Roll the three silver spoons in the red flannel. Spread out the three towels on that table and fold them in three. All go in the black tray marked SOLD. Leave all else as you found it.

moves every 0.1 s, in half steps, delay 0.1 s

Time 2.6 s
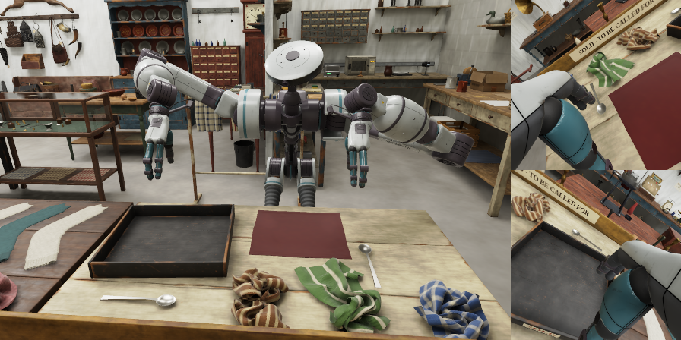C521 R422597516500600499489499401119t521486652i530630654m506630655e382525648 L578604511500600500511500599119t522514652i530370654m506370654e684599558

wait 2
L500502500
R500502500e499494498 Le503496505
Re500488496
Re498486496 Le504490509
Re498486496 Le504490509
Re498484496 Le505486511
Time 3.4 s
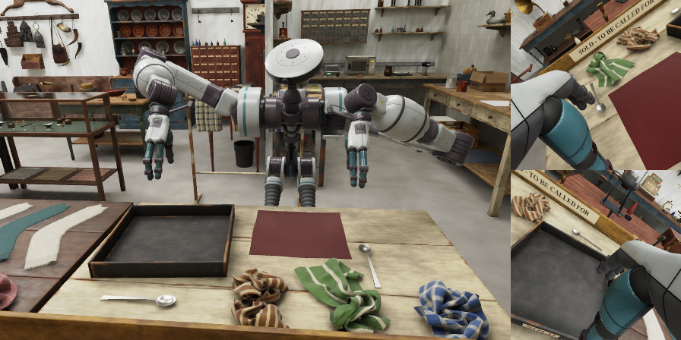C521 R422597516500600499489499401119t521486652i530630654m506630655e382523648 L578604511500600501511500599119t522514652i530370654m506370654e684598559

R500502500e497480495 Le506484513
Re497478495 L500502500e505484515
Re497476493 Le506482517
Re497476493 Le506480517
Re498474492 Le506478517
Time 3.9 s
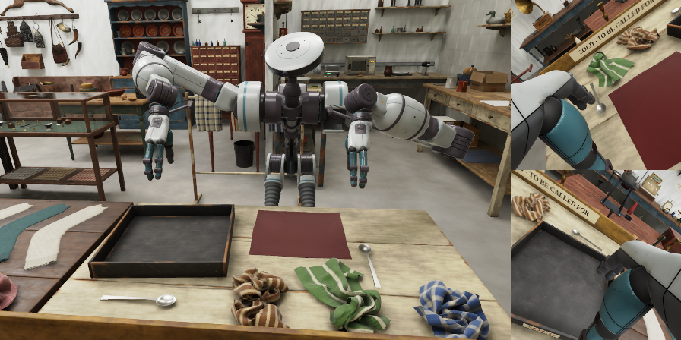C521 R422597516500600499489499401119t521486652i530630654m506630655e381518646 L578604511500600501511499599119t522514652i530370654m506370654e685594562

Re497472490 Le506476517
R500502500e497470490 Le507474519
Re497472490 Le507474519
Re496476491 Le506476517
Re496476491 Le506476517
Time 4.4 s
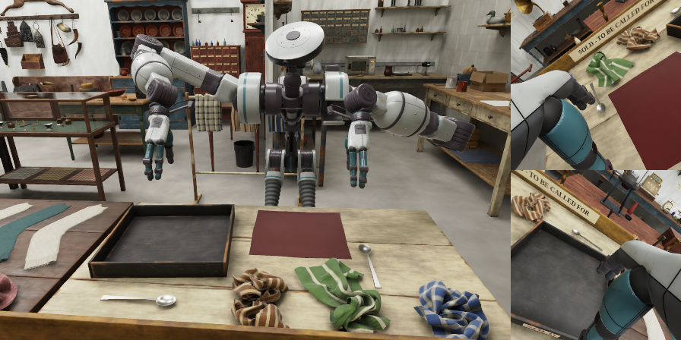C521 R422597516500600499489499401119t521486652i530630654m506630655e381510644 L578604511500600500511500599119t522514652i530370654m506370654e687587567

Re496474491 L500502500e506474517
Re495474489 Le505474515
R499502503e495474489 Le503474516
Re497474488 Le503470516
Re496474487 Le503470516
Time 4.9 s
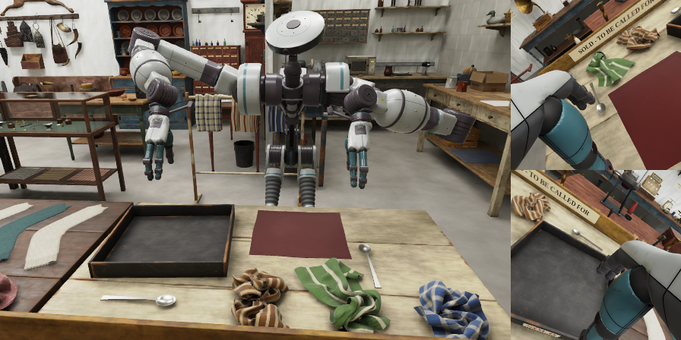C521 R422597516500600499489499401119t521486652i530630654m506630655e380503641 L578604511500600501511499599119t522514652i530370654m506370654e688580571

Re496474487 Le503470516
Re497474486 Le503468516
Re497476486 Le503470516
Re497476486 Le503470514
Re497476486 Le501470515
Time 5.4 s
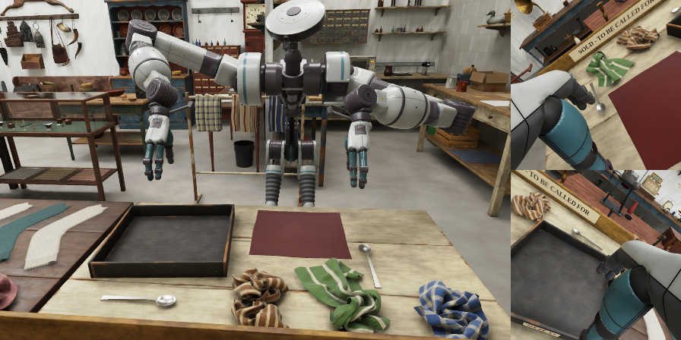C521 R422597516500600499489499401119t521486652i530630654m506630655e379496637 L578605511500600501511499599119t522514652i530370654m506370654e689572575

Re497474486 Le501468515
Re497474486 Le501466515
R501500502e499474485 Le501466515
Re500474487 L502498499e499464516
Re502476486 Le498466514
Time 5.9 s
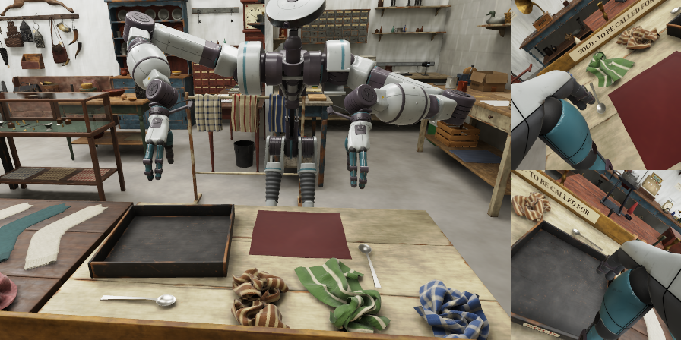C521 R422597516500600499489499401119t521486652i530630654m506630655e378489633 L578604511500600501511499599119t522514652i530370654m506370654e689563579

R500498500e501480488 Le499472512
Re503484492 Le498480510
R500496500e502486495 Le497484508
Re502488495 L500496500e498486505
Re501492497 Le498488505
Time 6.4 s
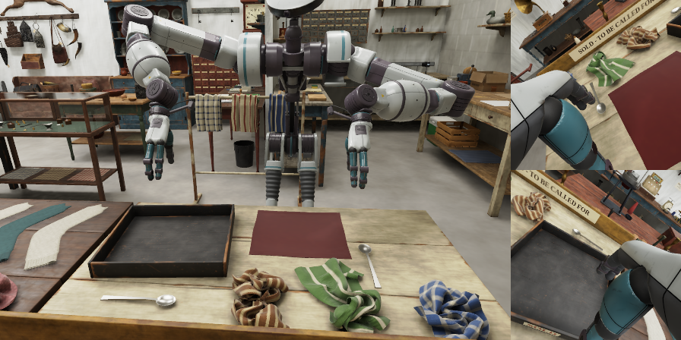C521 R422597516500600500490500401119t521486652i530630654m506630655e379483630 L578605511500600501511499599119t522514652i530370654m506370654e689556582

R500496500
R499494498
hold
hold
hold
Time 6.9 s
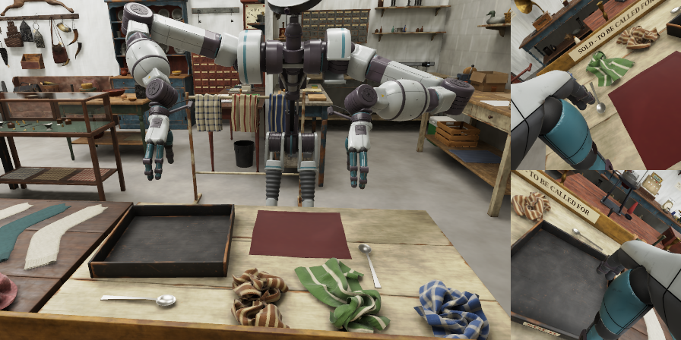C521 R422597516500600500489500401119t521486652i530630654m506630655e379482629 L578605511500600501511499599119t522514652i530370654m506370654e689555583

hold
hold
R501500502 L499498503 B501500500
R501500506 L501498506 B503500500
R501498511 L500498509 B505500500
R502498513 L502498513 B507500500
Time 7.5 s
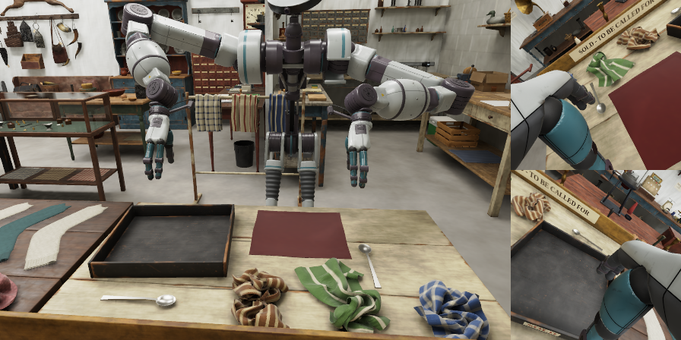C521 R422597516500600499489499401119t521486652i530630654m506630655e379482630 L578604511500600500511500599119t522514652i530370654m506370654e689555583

R502500517 L502500517 B509500500
R502500521 L502500521 B511500500
R502500523 L502500523 B513500500
R503498525 L503500525 B514500500
R502498528 L502500528e509490514 B514500500
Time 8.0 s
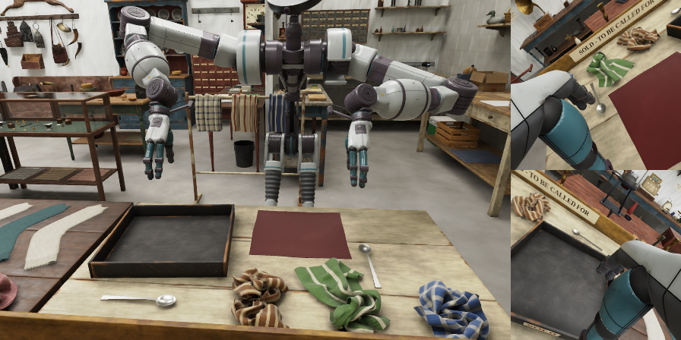C521 R422596516500600499489499401119t521486652i530630654m506630655e376485630 L578604511499600500511500599119t522514652i530370654m506370654e690554580

R501500530 L501500530e508488512 B515500500
R504498531 L504498531 B516500500
R505504533 L502502532 B516500500
R502498528 L502498528 B515500500
R502498528 L502500528 B514500499
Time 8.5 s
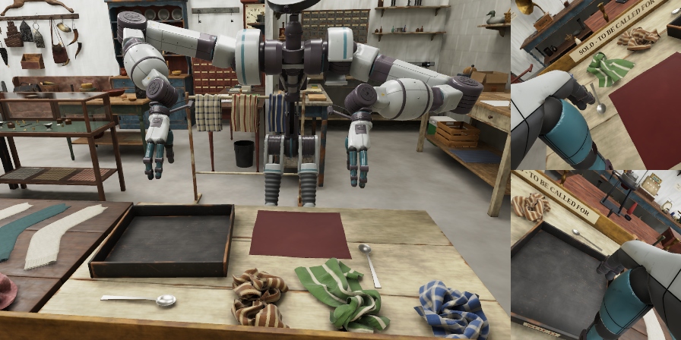C521 R422597516500600499489499401119t521486652i530630654m506630655e372489631 L578604511499600500511500599119t522514652i530370654m506370654e692552575

R501500526 L502500528 B513500500
R503500525 L501498526 B512500500
R503498521e498502519 L503498521 B511500500
R502498517e499496516 L503500516 B509500500
R502498513 L502500513 B507500500
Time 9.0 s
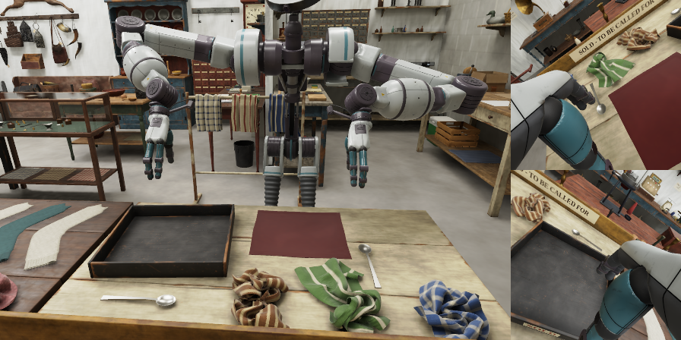C521 R422597516500600499489499401119t521486652i530630654m506630655e370493632 L578604511499600500511500599119t522514652i530370654m506370654e693551571

R502500508 L500500509 B504500500
R501500506 B502500500
L500500504
hold
L500500500
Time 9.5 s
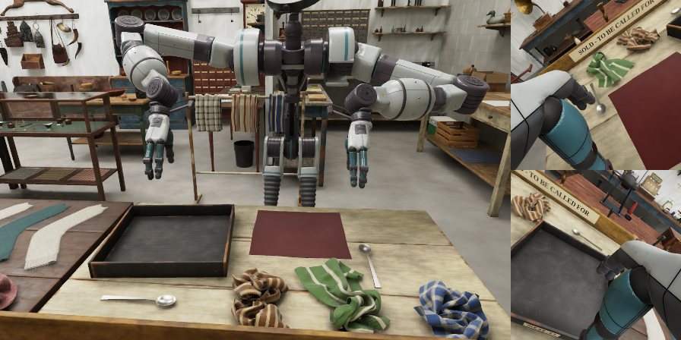C521 R422597516500600499489499401119t521486652i530630654m506630655e370493632 L578604511500600500511500599119t522514652i530370654m506370654e693551570

hold
hold
hold
hold
R502504504t500502501i500498501m500498500 L501504493500494500500t500498501i500502501m500502500
R505508506t500505501i500495501m500494500 L499508485500488500500t500495501i500505501m500506500
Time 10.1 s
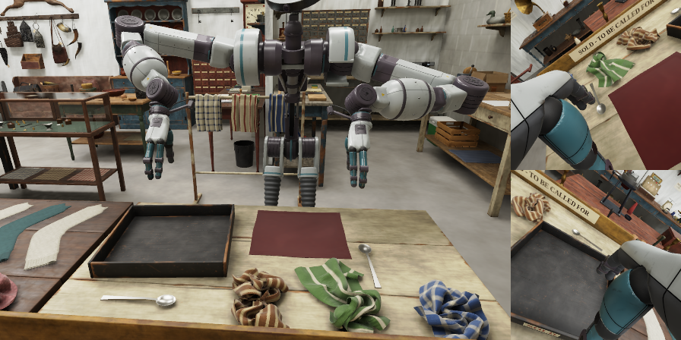C521 R422597516500600499489499401119t521486652i530630654m506630655e370493632 L578604511500600501511500599119t522514652i530370654m506370654e693551570

R506512508t500508501i500492501m500491500 L499510480500484500500t500492501i500508501m500509500
R508512507t500510501i500490500m500490500 L499510476500482500500t500490501i500510500m500510500
R509514509t500511500i500490500m500489500 L501510475500480500500t500489500i500510500m500511500
R510514511t500511500i500490500m500489500 L500512473499478498500t500489500i500510500m500511500
R509516514t500511500i500490500m500489500 L499512471499476498500t499489500i500510500m500511500
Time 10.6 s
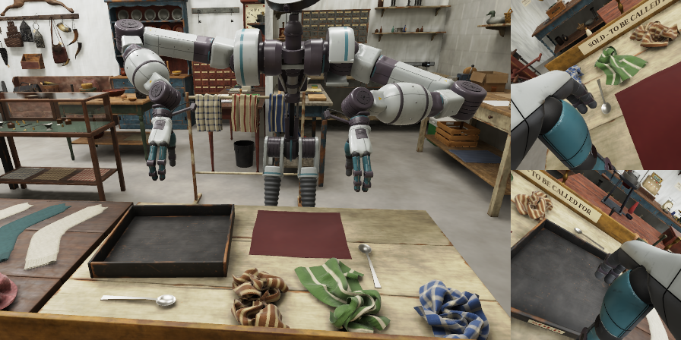C521 R424599518500600499489499401099t522498653i530617655m506618654e369497632 L578607505499600501496499600099t522502653i530383655m506382654e689556566

R508516512t500511500i500489500m500489500 L500514469499474498500t499489500i500511500m500511500
R510518511t500511500i500489500m500489500 L500514469500474500500t500489500i500511500m500511500
R512518512t500511500i500489500m500489500 L499516467500472500500t500490500i500511500m500511500
R513518514t500510500i500489500m500489500 L500516464499472498500t500490500i500511500m500511500e467520469
R511520514t500509500i500489500m500489500 L500516464499472498500t500491500i500511500m500512500
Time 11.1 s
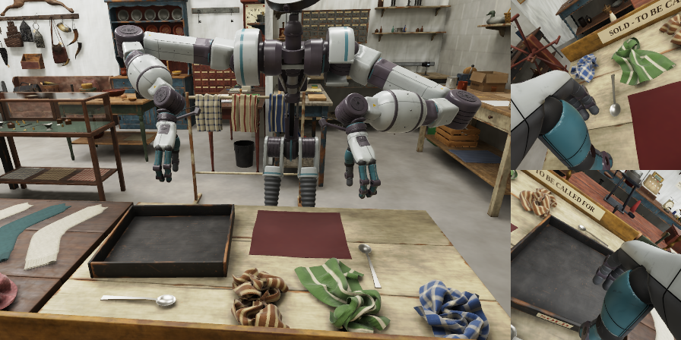C521 R426604521500600499489499401066t522515653i530601655m506601655e368502634 L578611497499600501471499596066t521486653i530399655m506399654e681563559

R510520515t500509500i500489500m500488500 L500514464499470498500t500491500i500511500m500512500
R511522514t500509500i500489500m500489500 L500518464499468498500t500491500i500506500m500506500
R513520514500498500500t500509500i500494500m500495500e497516504 L500518462499468498500t500491500i500506500m500505500
R512522516t500499500i500499500m500499500e499516503 L499518461499470498500t500499500m500502500
R512520516t500506499i500494499m500497499e498522505 L500516460499470498500t501490498i500511498m500507499
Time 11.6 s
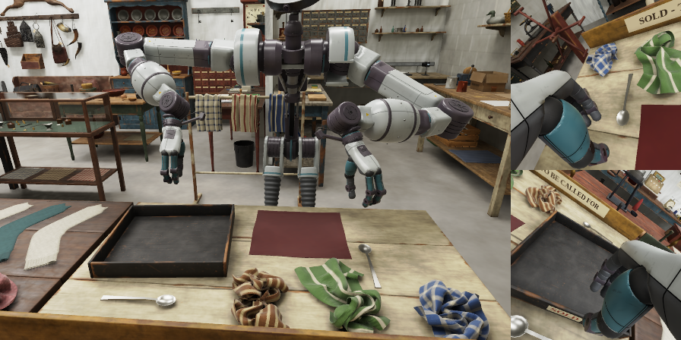C521 R429609525500600499489499401038t522527653i530585655m506586655e367509636 L578615488499600501448499585041t521473653i530412655m506413655e671570551

R511522514t500501500i500499500m500498500e498510496 L501518462500468500500t500499500i500501500m500502500
R511520514t500501500m500499500e500498491 L500516462498468501500t500496499i500502499
R512522516t500507499i500496499m500498500e500500491 L500520462499470498500t500502501i500496501e461516475
R513520514t500501500i500501500m499500500e500510496 L501518462499470498500e463500469
R513520514t500503500i500499500m500499500e500516500 L500516462499470498500e470476461
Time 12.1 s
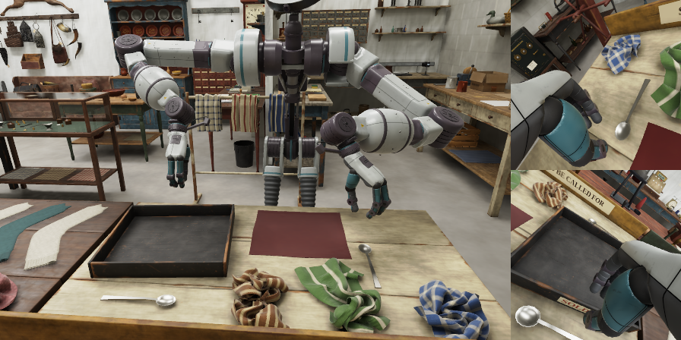C521 R433615529500600499490499400031t522531653i530582655m506583654e367511635 L578620476499600501423499564030t522467653i530418654m506416654e660576545

R511520514t500499500i500503500m500501500e498516501 L499516465500470500500e475462457
R510518515t500499500e499512498 L500514464498472501500e475460459
R511518513i500501500e499506494 L501514466500472500500e475466461
R512518512e499502489 L502514468500474500500e472472465
R511518513e501500488 L500514469500476500500e473478471
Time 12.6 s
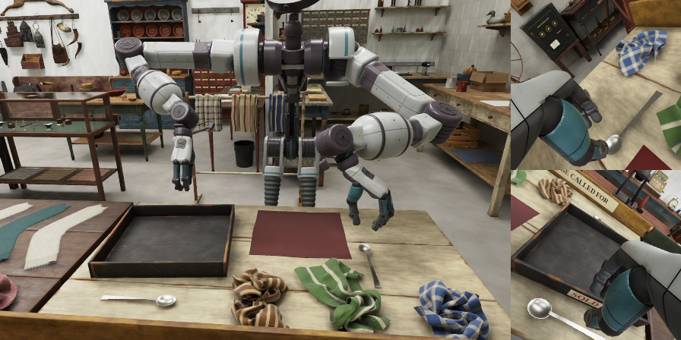C521 R436621533500600499490499400030t521533653i530583654m506583654e367514634 L578624467500600500409500540032t522469653i530416655m506416654e653567534

R510516511e501498488 L499512470500476500500e472482474
R507514510 L500512473500478500500e471486476
R507514510 L501512475499480498500e473488480
R509512509 L502508477499482498500e476490483
R509512509 L498508479500482500500e477494485
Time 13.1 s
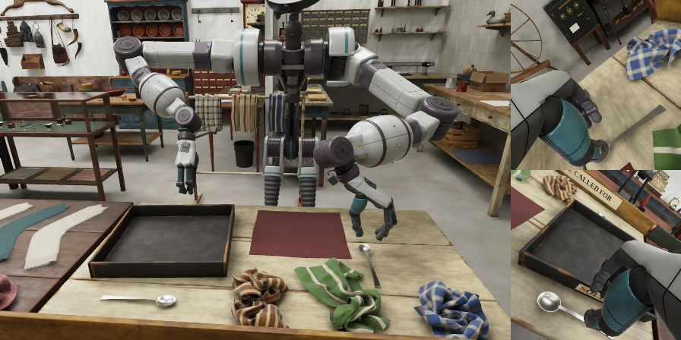C521 R439625536500600499490499400030t521533653i530583654m506583654e367514631 L578628459500600500402500520032t522469653i530416655m506416654e645563527

R506510508 L500508482500484500500e480496487
R503506505 L501506484498488501500e485496492
R502504504e500500496 Le491498495
Re502500495 L499502498500498500500
hold
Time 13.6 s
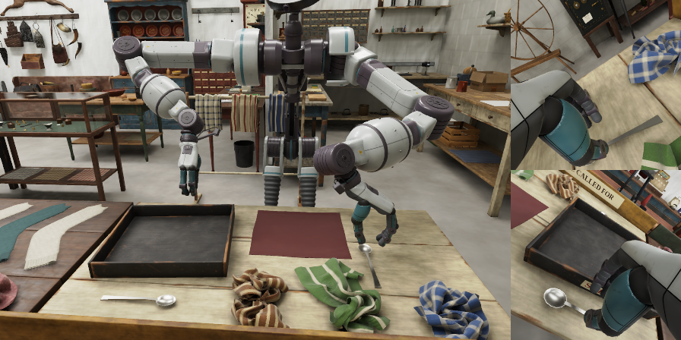C521 R440627538500600499490499400030t521533653i530583654m506583654e367513629 L578630454500600500400500507032t522469653i530416655m506416654e640562525

R500500500502498499500 L500500500
hold
R500500500500500500500
hold
hold
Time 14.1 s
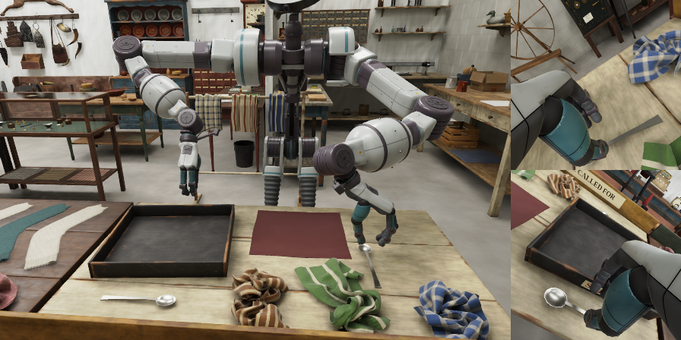C521 R440627538500600500491500400030t521533653i530583654m506583654e367513629 L578630454500600500400500507032t522469653i530416655m506416654e640562524

R498506501498500501500 L500506500e501494497
R499514503496500500500 L500512500e500488496
R498518505494500501500 L499514498e499488494
R498520505492500502500 L499514498e497490495
R499524507492500502500 L500520500e497498499
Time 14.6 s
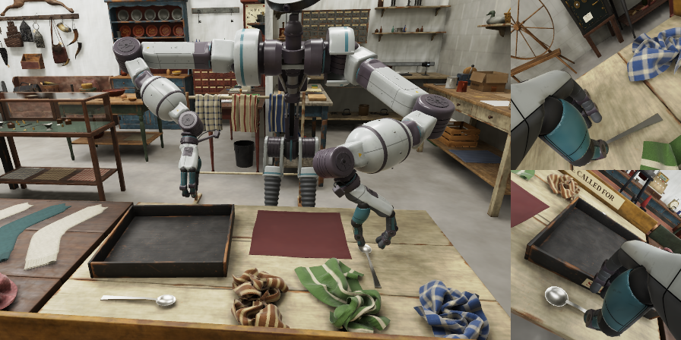C521 R440630538500600497491497400030t521533653i530583654m506583654e367515629 L578632454500600500400500507032t522469653i530416655m506416654e640560524

R500522504494502501500 L500520500
R500522504496500500500 L500520500
R499522503496500500500 L500520500
R498520501 L500514500
R500518500 L500514500
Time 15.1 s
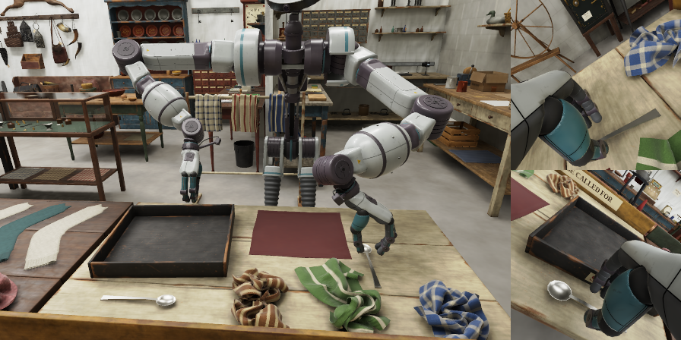C521 R440635539499600492491492401030t521533653i530583654m506583654e367517626 L578637454500600500400500507032t522469653i530416655m506416654e639561524

R502516499 L500514500
R500518500 L500516500
R501516502 L500514500
R501516502 L500512500
R500514500 L500512500
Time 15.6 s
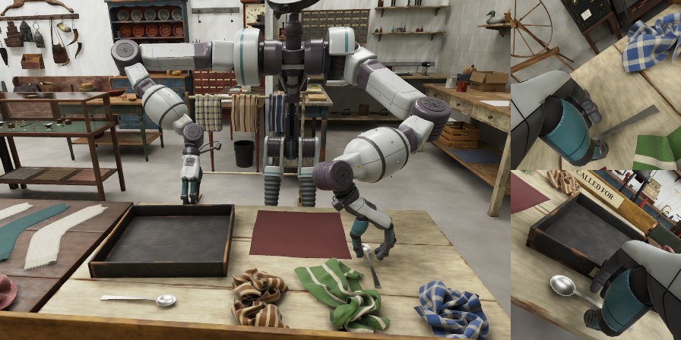C521 R440641539499600491490491401030t521533653i530583654m506583654e368517621 L578641454500600500400500507032t522469653i530416655m506416654e638563524

R498514501 L500512500
R499510498 L500510500
R500508500 L500506500
L500504500
hold
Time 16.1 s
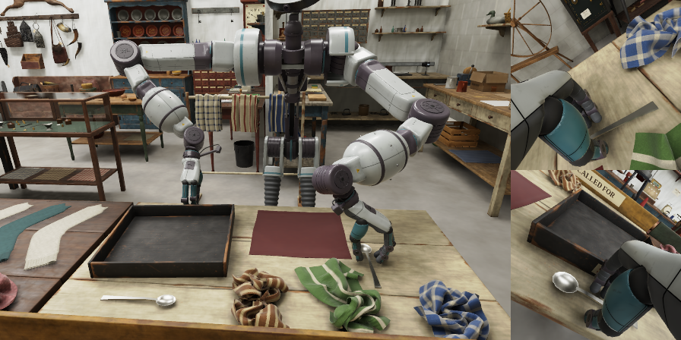C521 R440643539499600491490491401030t521533653i530583654m506583654e368517617 L578644454500600500400500507032t522469653i530416655m506416654e638564524

hold
Rt501499501
Rt500500501i500499500m500499500 Lt500497500i500502500m500502500
R499504498500500500500t500504500i500496500m500495500 Lt500494500i500506500m500505500
Lt500494500
R498504496502500499500t501505500i500496500m500495500 Lt500494500i500506500m500505500
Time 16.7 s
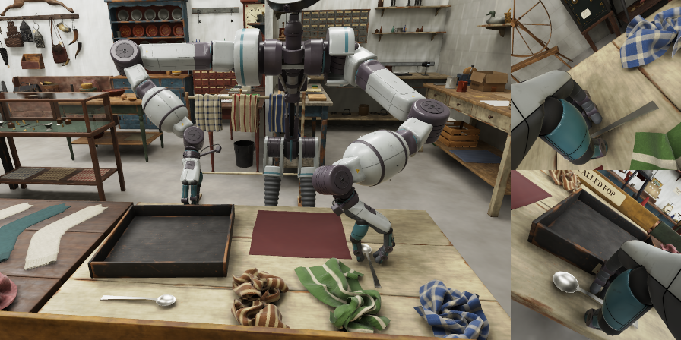C521 R440643539499600492490492401027t521534653i530581654m506581654e368517617 L578644454500600500400500507025t522465653i530420655m506419655e638565524

Ri500495500m500495500 Lt500495500i500506500m500505500
R498502496503500501500t501504500m500495500 L499502498t500495500i500506500m500505500
Rt500505500i500495500m500495500 Lt500495500i500506500m500505500
R498500496t500505500i500495500m500495500 Lt500495500i500506500m500505500
R499500498502500499500t500505500i500495500m500501500 Lt499495500i500506500m500505500
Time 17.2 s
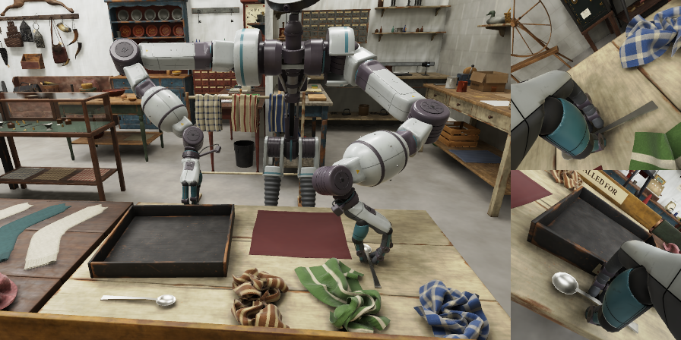C521 R440644539499600494491494401016t521538653i530575655m506574654e369516615 L578644454500600500400500507011t522458654i530428655m506426655e638565524

Rt500505500i500495500m500502500 Lt499495500i500507500m500505500
Rt500505500i501500500 Lt500495500m500505500
Rt500505500i500501500 Lt500499500i500502499m500505500
Rt500505500i500502500 Lt501494498i500505498m500501499
Rt500505500 Lt501493498i500505498
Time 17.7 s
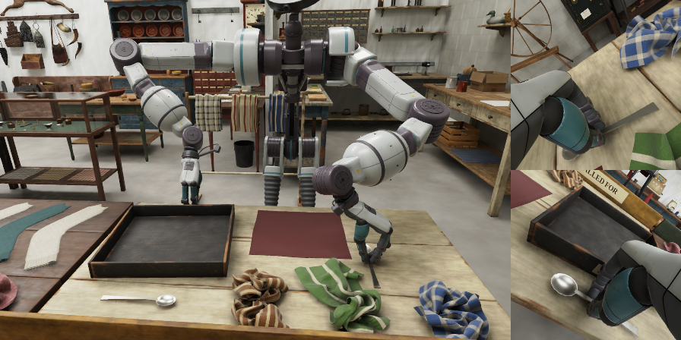C521 R440644538500600495490495401006t521547653i530571655m506575654e369515615 L578644454500600500400500507000t521454654i530434655m506433655e638565524

Rt500502499i500498499 Lt501491498i500506499m500501499
Rt500505498i500495498m500498499 Lt500493498i500506498
Li500505498m500502500
Ri500496499m500498499 Li500505498
hold
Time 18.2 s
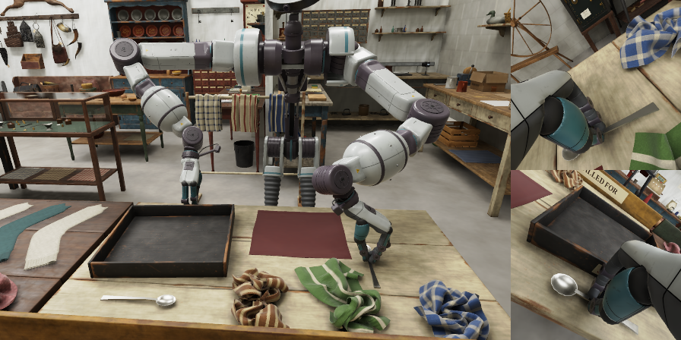C521 R440643538500600495490495401000t521551652i530569654m506573654e369515615 L578644454500600500400500507000t521450653i530436655m506434654e638564524

R500500500m500499500
R500498500 Lt500499499i499500499m500497500
R500494500 Lt500507500i500488502m500491500
R501492502t501503499i500497499 Lt500512500i500492499m500491500
R501490502t501504499m500499500 Lt500513501i500486500m500490501
R501488502t500497501i500502501m500500501 Lt500510500i500492499
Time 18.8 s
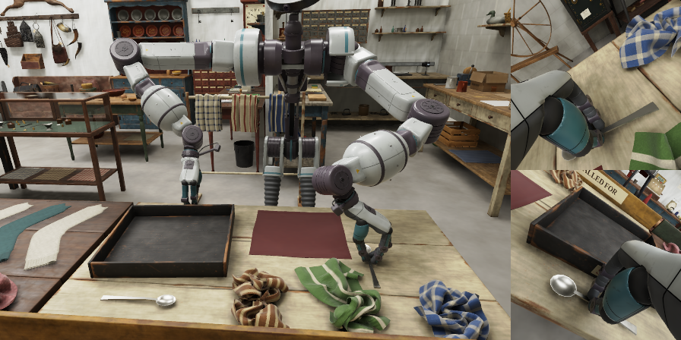C521 R440643538500600495490495401000t521552652i530568654m506572654e368515617 L578644454500600500400500507003t521453653i530431656m506429654e638565524

R501486502t500499501i500499501m500497501 Lt500504500m500496500
R500486504i500498501m500496501 Lt500501500
R499484503i500496500m500495500
R501484502i500496500m500495500 Lt500499500
R500482500t501504499i500497499m500499499
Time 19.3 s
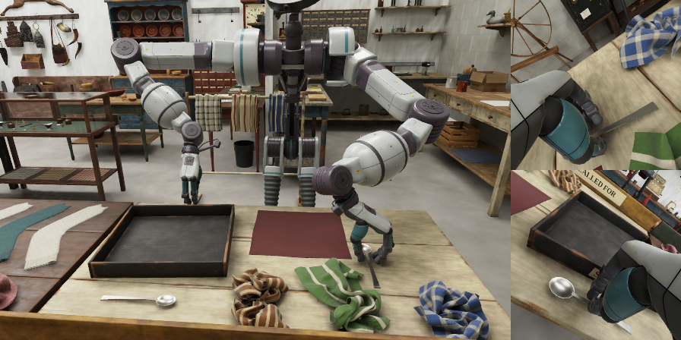C521 R440639539500600495490495401000t521551653i530567655m506568655e368515622 L578644454500600500400500507023t521464653i530421655m506421654e638565524

R500488500t501510497i499493497m500498498 L500502500
Rt502514495i499491496m500497498
Rt501506499i500496499m500499500
Rt501502500i500498500m500501501
R500500500t501501500 L500494500
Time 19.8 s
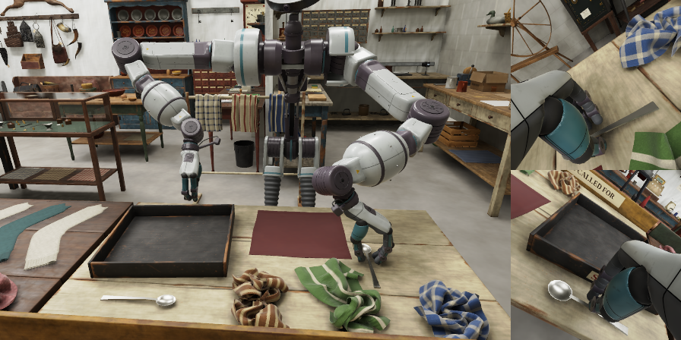C521 R440636539500600495491495401000t521553652i530566655m506565653e367515625 L578645454500600500400500507022t521463653i530421655m506421654e638565524

Ri500497499 L501484502
Rm500499500 L501474502
Rm500499500 L498470501
L498472501
L501478502
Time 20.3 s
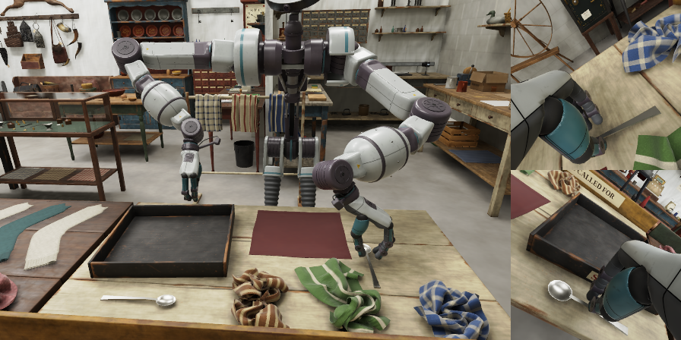C521 R440636539500600495491495401000t521552653i530566655m506566654e367515625 L578640454500600500400500507022t521463653i530421655m506421654e639563524

L501486502
hold
hold
hold
Lt500503501i499496501m500502499
Lt500515503i498482503m500513490
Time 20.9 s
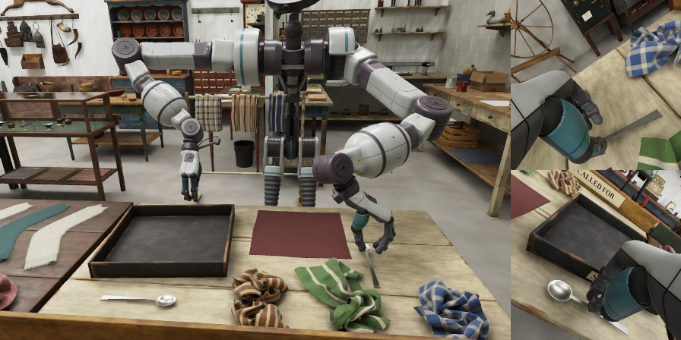C521 R440636539500600495491495401000t521552653i530566655m506565654e367515625 L578636454500600500400500507022t521463653i530420655m506421654e640562524

Lt500533502i495464502m501523468
Lt501539499i494460498m502524453
Lt501536496i494469495m502509455
Lt500523496i496483495m501503474
Lm501501489
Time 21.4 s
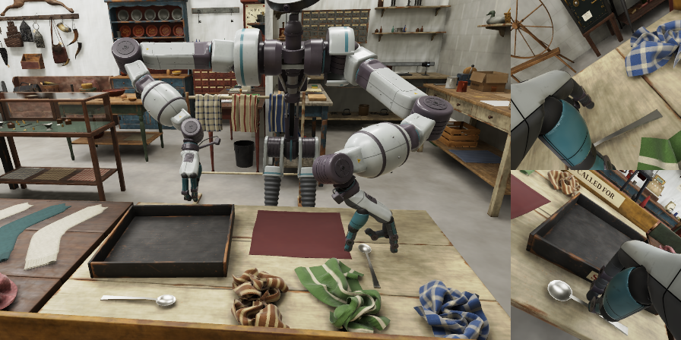C521 R440636539500600495491495401000t521552653i530566655m506565654e367515625 L578636454500600500400500507076t522507653i523375654m508446602e639562524

Li499497499m500500493
Lm500499495
Lt500493501i499510502
L500502500t500489501i500514502
Lt500487501i500516502
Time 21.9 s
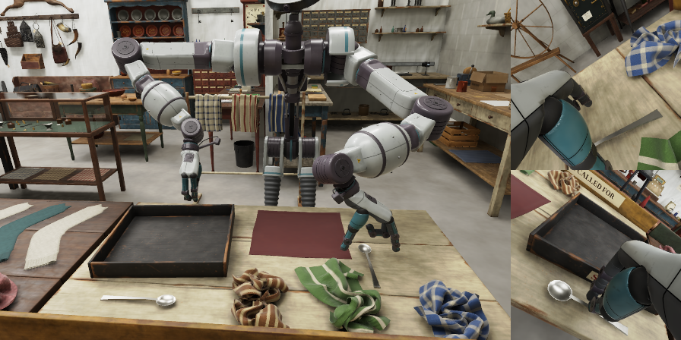C521 R440636539500600495490495401000t521552653i530566655m506565654e367515625 L578636454500600500400500507084t521513652i521372653m508445593e639562524

L500504500t500488500i500512500
Lt500489500i500511500
L500504500t500489500i500511496
L499504498t500490499i501511491
L500506500t501489493i502510486
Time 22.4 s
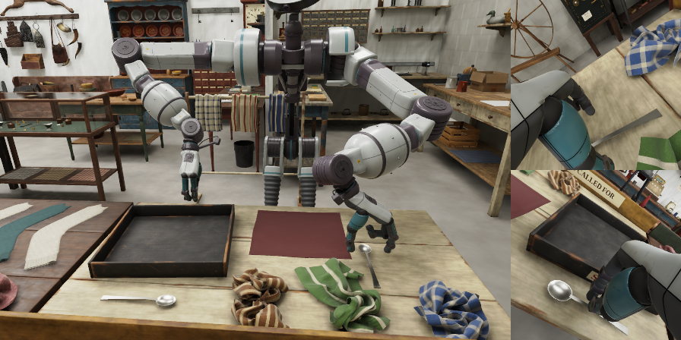C521 R440636539500600495491495401000t521552653i530566655m506565654e367515625 L578637454500600500400500507051t521492653i522397653m508445593e639562524

L500504500t502488484i503509484
L500504500t502489482i502509490
L500504500t502493487i502509495
L500506500t500493494i501510499
L500506500t500492498i501506499
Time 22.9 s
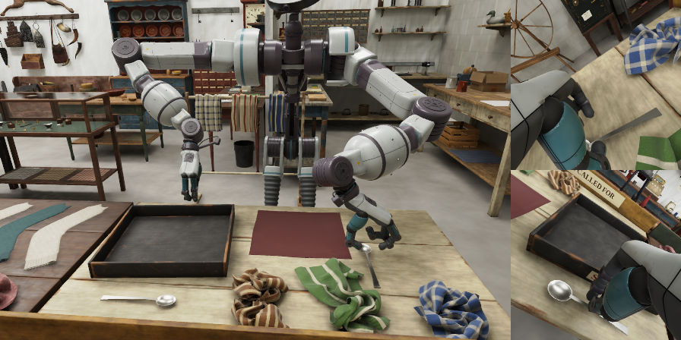C521 R440636539500600495490495401000t521552653i530566655m506565654e367515625 L578638454500600500400500507028t524476635i525411636m508445593e639563524

L500504500t500491499i501505500
L500504500i500505500
L500504500t500493500i500504500
Lt500503500i500501500
L500502500t500504500i500501500
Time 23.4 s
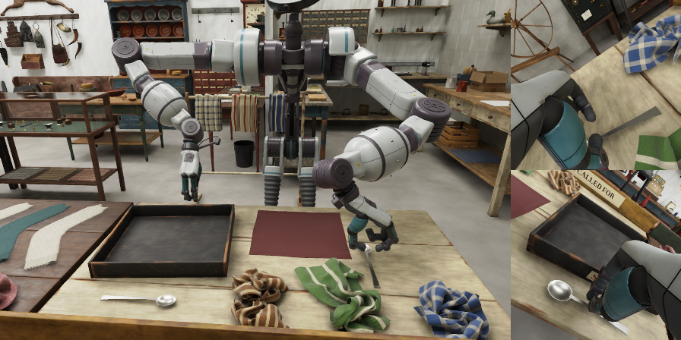C521 R440636539500600495490495401000t521552653i530566655m506565654e367515625 L578640454500600500400500507012t524466633i526421635m508445593e639564524

Lt500501500
L500502500t500497500
Lt500496500
Rt500502499 Lt500499500i500501500
Lt501497499i501504499m500500498
Lt500499500i500500499m500501500
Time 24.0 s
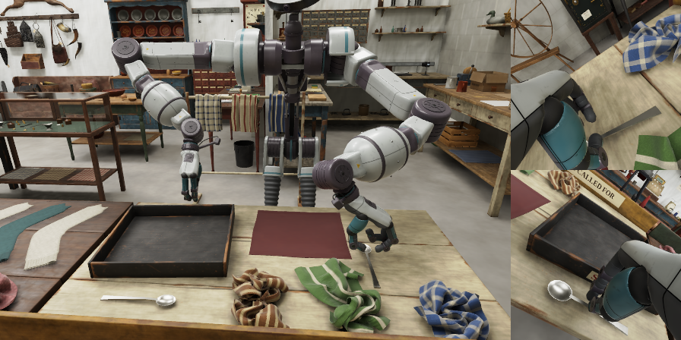C521 R440636539500600495490495401000t521551653i530566655m506565654e367515625 L578640454500600500400500507011t524465633i526421635m508445593e639564525

Li500500499m500501500
Rt501503499 Lt500499500i500498500m500500501
Li500499501
hold
Lt500499500
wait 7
L500508500e499496498
L499514503
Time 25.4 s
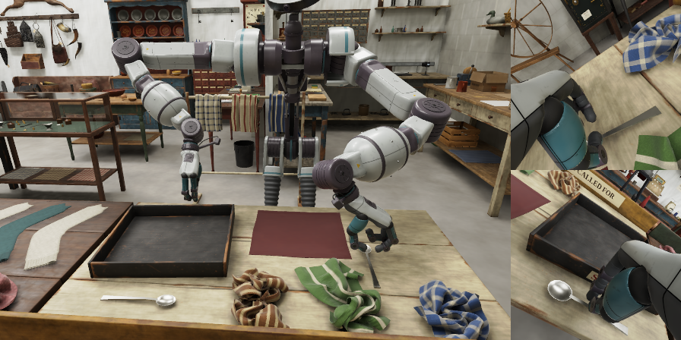C521 R440636539500600495490495401000t521552653i530566655m506565654e367515625 L578640454500600500400500507008t524462633i526421635m508446593e639564525

L500518504
L502522504
L501522502
L501518502
L501516502
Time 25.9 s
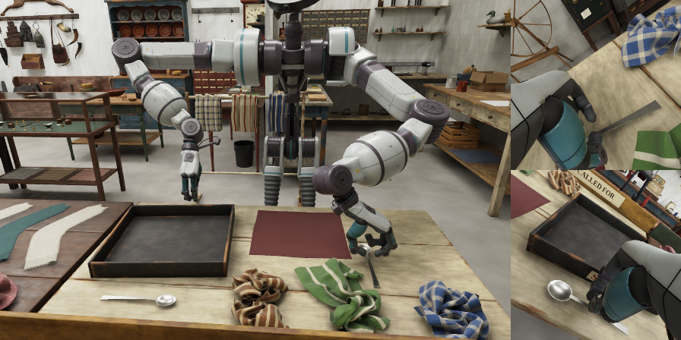C521 R440636539500600495491495401000t521552653i530566655m506565654e367515625 L578645455500600500400500507008t524462633i526421635m508446593e638565525

L500514500
L500512500
L500510500
L500508500
L500508500
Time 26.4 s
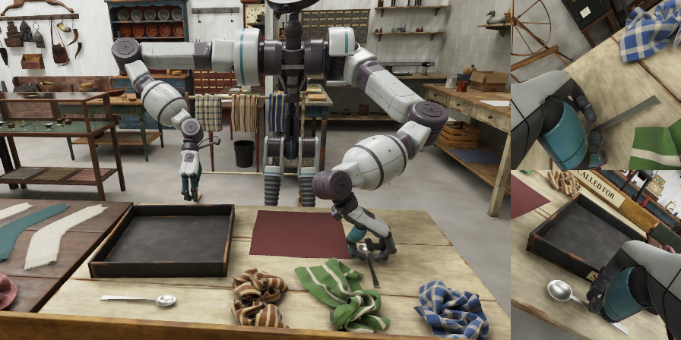C521 R440636539500600495490495401000t521552653i530566655m506565654e367515625 L578649455500600500400500507008t524462633i526421635m508446593e637567525

L500506500
L500504500
L500502500
hold
hold
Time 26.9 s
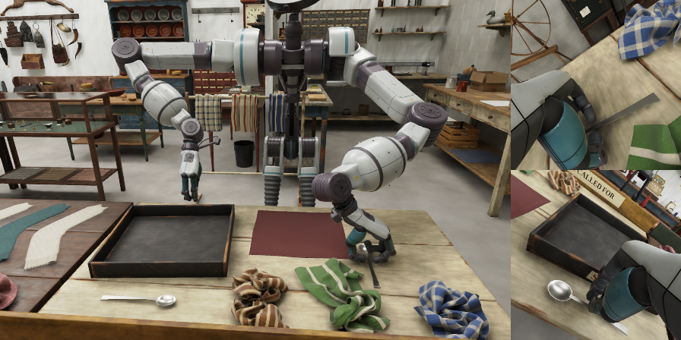C521 R440636539500600495491495401000t521552653i530566655m506565654e367515625 L578650455500600500400500507008t524462633i526421635m508446593e637568526

L500502500
L500504500
L500506500
L500506500
L500506500
Li499499501
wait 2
R502500499t500501499i500499499m500501500 Lt500497500i500502501
R503500496502500499500t500494500i500505500m500506500 Lt500496500i501504501
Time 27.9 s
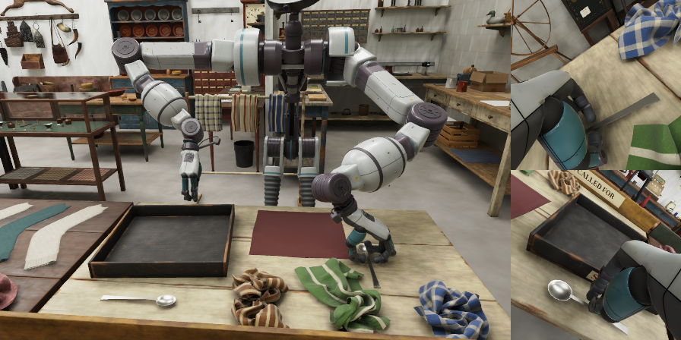C521 R440636540500600495490495401000t521551653i530566655m506565654e367515624 L578650455500600500400500507008t524462633i526422634m508446593e637568526

R503502496t500487500i500514501m500511500 Lt500496500
R503502496503502501500t500486501i500514501m500512501 Lt500497500i501504501
R504502498504502500500i500509500 Lt500497500i500504501
R505502497i500502499 Li500504501
R504502498t501499500m500501500 Lt500497500i500504501
